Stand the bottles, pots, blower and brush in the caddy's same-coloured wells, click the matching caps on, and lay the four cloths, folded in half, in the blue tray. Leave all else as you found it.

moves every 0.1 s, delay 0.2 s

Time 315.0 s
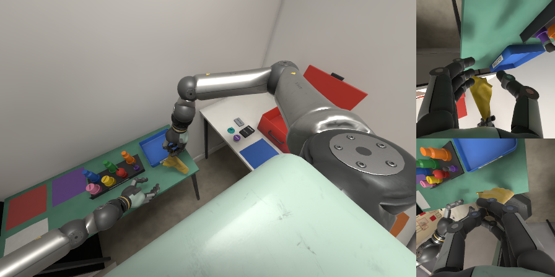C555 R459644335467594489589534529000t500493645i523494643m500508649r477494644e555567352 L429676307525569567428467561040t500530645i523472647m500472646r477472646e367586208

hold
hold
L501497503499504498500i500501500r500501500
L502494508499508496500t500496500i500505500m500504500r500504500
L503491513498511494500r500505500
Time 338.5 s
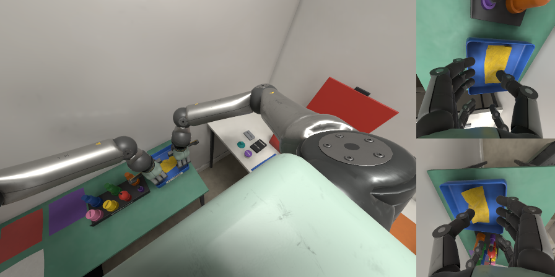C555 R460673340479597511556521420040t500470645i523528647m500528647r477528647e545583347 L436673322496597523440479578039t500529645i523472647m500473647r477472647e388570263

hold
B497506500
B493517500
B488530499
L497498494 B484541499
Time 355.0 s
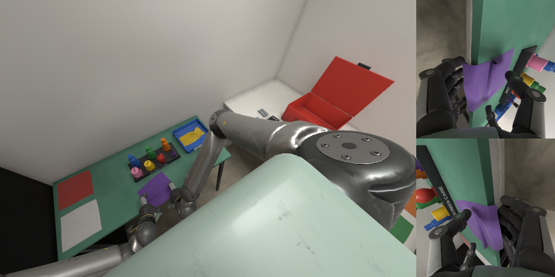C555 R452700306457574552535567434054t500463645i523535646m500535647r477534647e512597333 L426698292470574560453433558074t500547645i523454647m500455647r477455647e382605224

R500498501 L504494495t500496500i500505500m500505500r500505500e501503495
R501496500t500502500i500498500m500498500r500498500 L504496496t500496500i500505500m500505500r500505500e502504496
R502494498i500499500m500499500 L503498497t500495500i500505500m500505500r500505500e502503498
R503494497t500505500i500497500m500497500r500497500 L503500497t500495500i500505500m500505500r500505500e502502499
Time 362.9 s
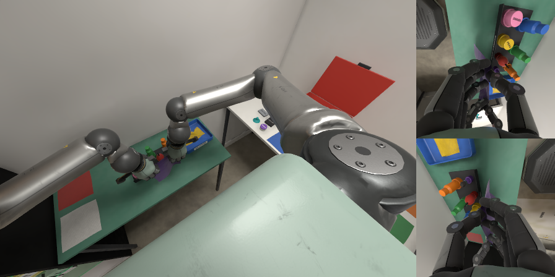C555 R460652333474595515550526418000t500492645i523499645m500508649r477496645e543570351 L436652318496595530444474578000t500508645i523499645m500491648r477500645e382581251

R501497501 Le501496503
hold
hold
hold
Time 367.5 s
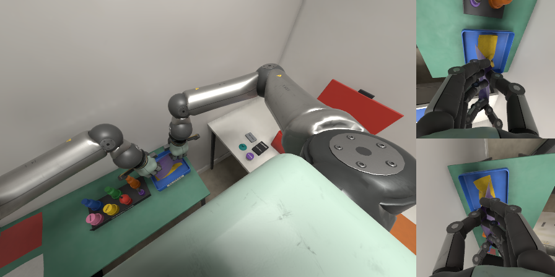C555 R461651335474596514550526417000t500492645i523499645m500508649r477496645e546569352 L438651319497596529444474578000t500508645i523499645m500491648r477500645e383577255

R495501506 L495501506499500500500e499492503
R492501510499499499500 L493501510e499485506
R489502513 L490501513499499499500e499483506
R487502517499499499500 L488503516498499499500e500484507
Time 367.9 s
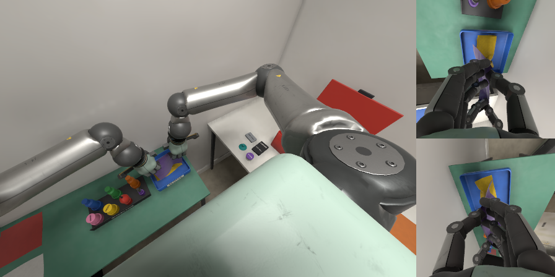C555 R460652337475596514550526417000t500492645i523499645m500508649r477496645e545569352 L437652321497596529444475579000t500508645i523499645m500491648r477500645e383576256

R486503519499499498500 L486503519e503485509
R486503519499499498500 L486503519499500499500e504485509
R487503517499499499500 L487503517498500499500e505491508
R491505512499499499500 L490505511e505498506
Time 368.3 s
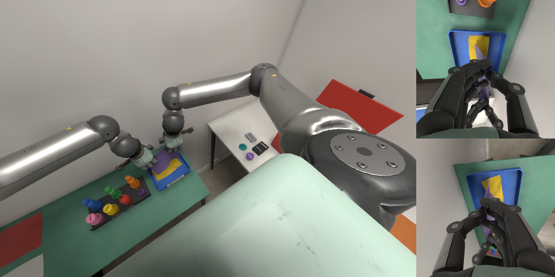C555 R454653345477597512552522418000t500492645i523499645m500508649r477496645e541568352 L431653329497597526443477579000t500508645i523499645m500491648r477500645e383568259

R494507507499499499500 L495507506499500499500
R499509501499500499500 L499509501498500499500
R502510496499500499500 L501510497498500499500
R504510494499500499500 L503510494499501499500
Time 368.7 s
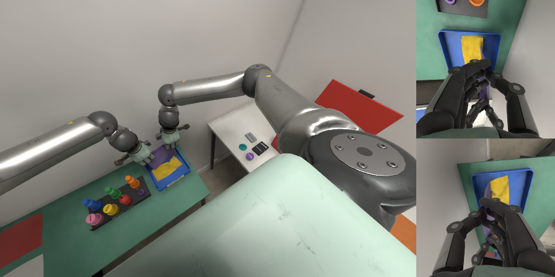C555 R450656350479597509554520418000t500492645i523499645m500508649r477496645e537569351 L427656334499597523442480579000t500508645i523499645m500491648r477500645e385566261

R504509493499500499500 L505509493499501499500
R505507492499500498500 L506507492498500499500
R506506491499500498500 L506506491
R507505490498500498500 L506505490498500500500
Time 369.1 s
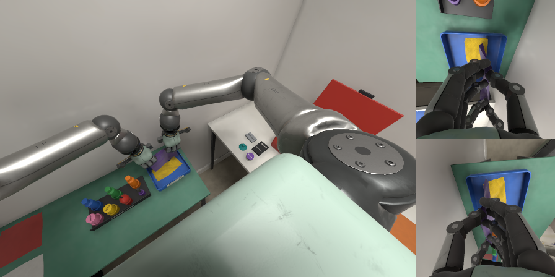C555 R451660348480598508554518418000t500492645i523499645m500508649r477496645e536571351 L428660332500598521443483580000t500508645i523499645m500491648r477500645e385569261

R507505490 L506505490498500500500
R506505491499499499500 L507505491498500499500
R506506492499499498500 L507506491498500499500
R506507492499499498500 L506506491498500499500
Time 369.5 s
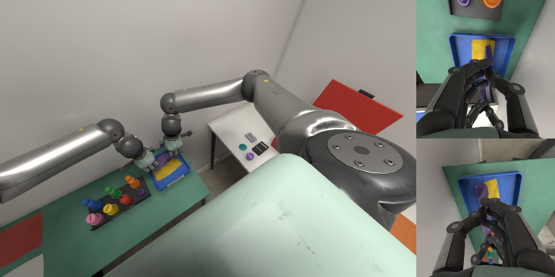C555 R454663344483598505555514418000t500492645i523499645m500508649r477496645e536573350 L431664328501598518443486581000t500508645i523499645m500491648r477500645e386570261

R505507491498500499500 L505506491
R506507491498500499500 L506507491498500499500
R506507492498499498500 L506507491
R505507493 L505508492498500499500
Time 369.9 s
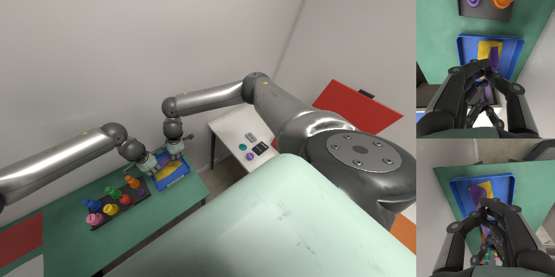C555 R457667341485599503556511418000t500492645i523499645m500508649r477496645e537574350 L434667325502599515442489581000t500508645i523499645m500491648r477500645e387573261

R505508493499499499500 L505508492498499498500
R505508492498500499500 L506508492
R505508492498500499500 L505508492499500499500
R505508492498499499500 L505508492498500499500
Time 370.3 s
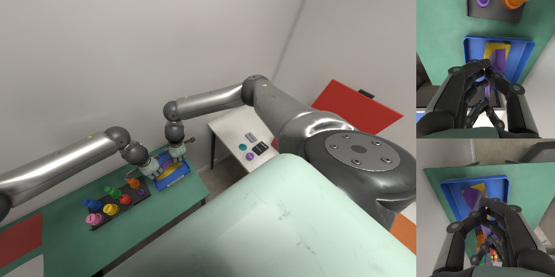C555 R459670338487599501557508418000t500492645i523499645m500508649r477496645e537576349 L436670322504599512442492581000t500508645i523499645m500491648r477500645e387575261

R505508493498499498500 L506508492498500499500
R505508493 L506508492498500498500
R505508492499500499500 L505508492
R505508492498499499500 L504507492499500499500
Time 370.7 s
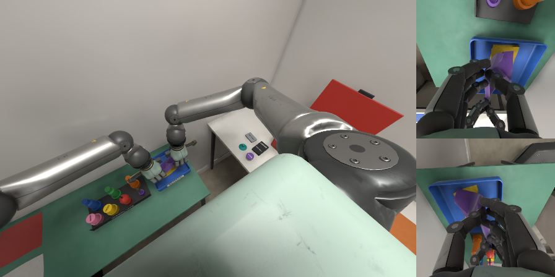C555 R461674335489599497558504419000t500492645i523499645m500508649r477496645e537578348 L439674318506599509442496581000t500508645i523499645m500491648r477500645e388578260

R505507493498499499500 L505507492498500499500
R504506494 L505506493498500499500
R503505495499500499500 L504505494499500499500
hold
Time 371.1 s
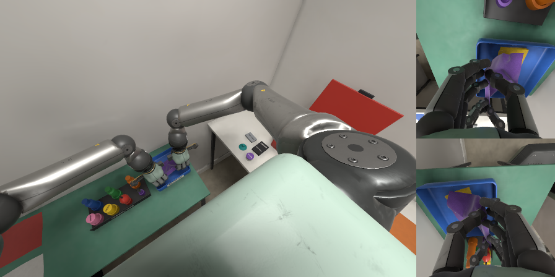C555 R463678332491599495559501419000t500492645i523499645m500508649r477496645e538580348 L441678316508599507441499581000t500508645i523499645m500491648r477500645e389580260

R501500498
hold
hold
hold
hold
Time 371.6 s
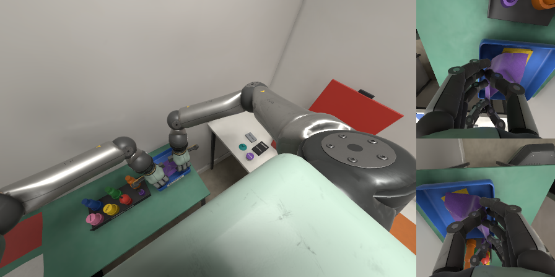C555 R464679331492599494559500419000t500492645i523499645m500508649r477496645e537581347 L441679315509599506441500581000t500508645i523499645m500491648r477500645e389581259

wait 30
R498500502500500499500 L498501502499500500500
R496501505499500498500 L496502505498500499500
R494502507498499498500 L494502508498500499500
R494503508498499498500 L493502509497500499500
R494503509498500498500 L493503509497500499500
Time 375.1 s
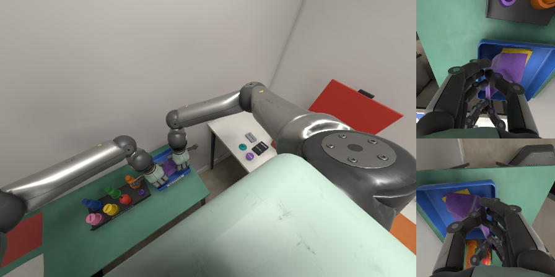C555 R463679333493600493559499419000t500492645i523499645m500508649r477496645e535581347 L440680316509599505442501581000t500508645i523499645m500491648r477500645e390581260

R494503509498500498500 L494503509497500499500
R494503508499500498500 L494503508498500499500
R494503507499500497500 L494503508498501499500
R494504508498500497500 L493504508497501499500
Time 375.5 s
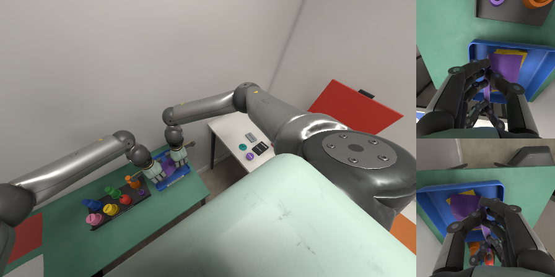C555 R460681337496599490559494420000t500492645i523499645m500508649r477496645e531581346 L438681320511599500442506581000t500508645i523499645m500491648r477500645e393581263

R493504508498499498500 L494505508497500498500
R494505508498500498500 L494505507497500499500
R494505507498500498500 L494505507497500499500
R494505507498500498500 L494505507498500499500
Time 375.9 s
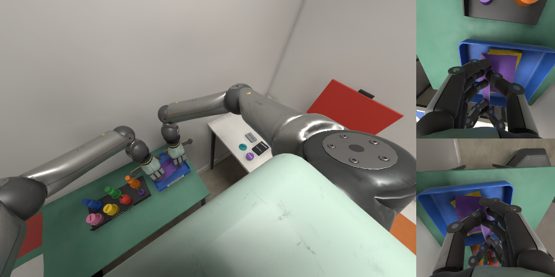C555 R458683340500599487559489420000t500492645i523499645m500508649r477496645e524581345 L435683324513599496442511581000t500508645i523499645m500491648r477500645e397581267

R495505507499500498500 L494505506498500499500
R495505506499500498500 L495505506498500499500
R495505505498499498500 L495505506498500499500
R496505505498499498500 L496505505498500499500
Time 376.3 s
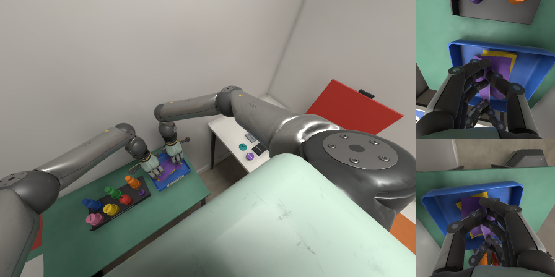C555 R455686344503599484559485420000t500492645i523499645m500508649r477496645e517582342 L432686327515599492443515581000t500508645i523499645m500491648r477500645e403581270

R496505505498500499500 L496505504498500498500
R497504504499500499500 L497505503
R498504503499500499500 L497504503499501499500
R499502501
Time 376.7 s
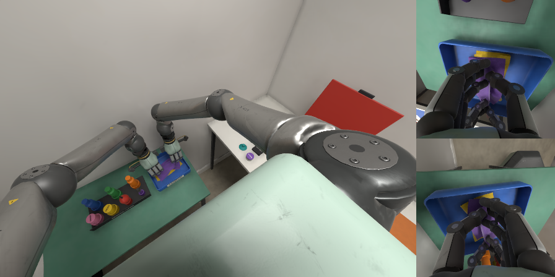C555 R453688347506598480559481421000t500493645i523499645m500508649r477496645e510582339 L430689330517598488443520580000t500507645i523499645m500491648r477500645e411582274

hold
hold
hold
hold
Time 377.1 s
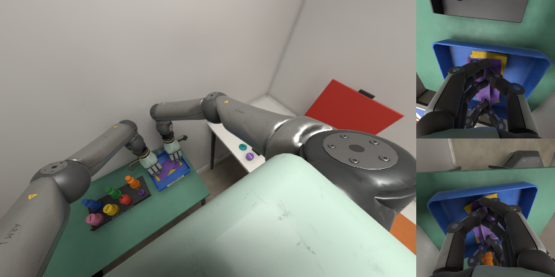C555 R452690348507598479559479422000t500493645i523499645m500508649r477496645e506583337 L429690332518597487444521580000t500507645i523499645m500491648r477500645e417583276

hold
R501498498 L501498497
L501498496
hold
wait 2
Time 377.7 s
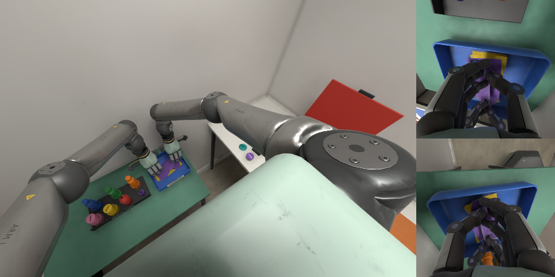C555 R452690348507598479559480422000t500493645i523499645m500508649r477496645e506583337 L429690331518598487444521580000t500507645i523499645m500491648r477500645e416583276

R502496497501500501500 L502496495501500501500
R504492495502500501500 L503492494502499502500
R505489494503500502500 L503489493503499503500
R505488492504500503500 L505488492504500503500
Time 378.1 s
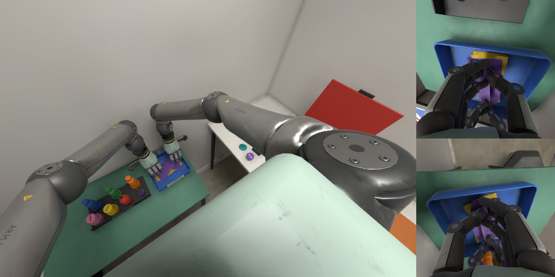C555 R452689347506598480559480422000t500493645i523499645m500508649r477496645e507583338 L430689331518598488444520580000t500507645i523499645m500491648r477500645e414583275

R505487493504501503500 L505487493504500502500
R504487494504501503500 L504486494504500502500
R503485495504501503500 L503485495505499503500
R503484496504500504500 L502485495505499503500
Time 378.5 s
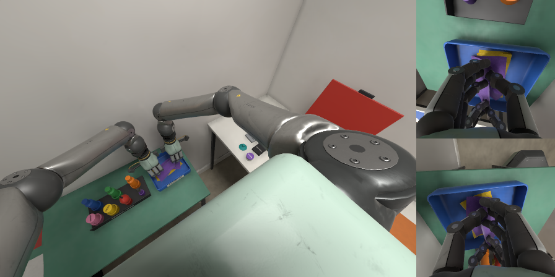C555 R454685345503599485559487420000t500493645i523499645m500508649r477496645e517581343 L431685329514599493443514581000t500507645i523499645m500491648r477500645e403581270

R502483497504500504500 L501483496505500503500
R502482498504501504500 L501482497505500503500
R501482498505501504500 L501482498506499503500
R501482498505500504500 L500482498506499503500
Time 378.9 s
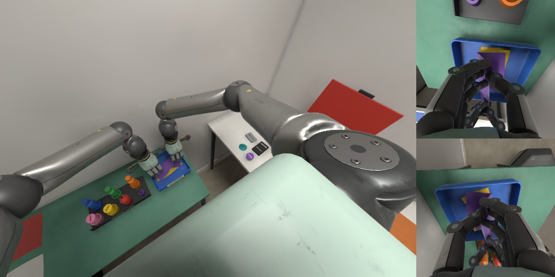C555 R455678344497600492559495420000t500493645i523499645m500508649r477496645e525579346 L432678327509600501442505581000t500507645i523499645m500491648r477500645e395578266

R500482498505500504500 L500482498505500503500
R501483499504501504500 L500483499505500503500
R501483500504501504500 L500484499505499503500
R500483500504500504500 L500484499504499503500
